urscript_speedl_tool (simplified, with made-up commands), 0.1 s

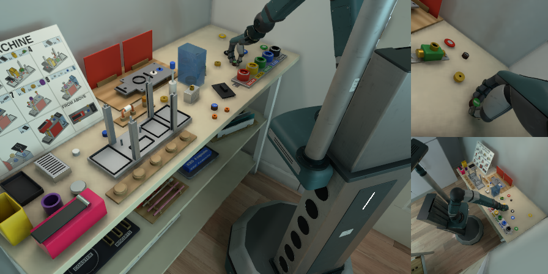R 167 612 1181, -1 100 0, -52 0 86, 19, tips 15 29 124, 24 63 125, 6 63 126. Base. Camera 1471, 4 66 75, 100 -7 0

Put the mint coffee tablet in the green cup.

speedl(in_tool([0.000, 0.000, 0.000, 0.00, 0.00, 0.00]), a=5)
rq_move(248)
set_thumb([0.009, 0.033, -0.004])
set_index([-0.010, -0.008, -0.001])
set_middle([0.000, 0.000, 0.000])
set_base([0.000, 0.000, 0.00])
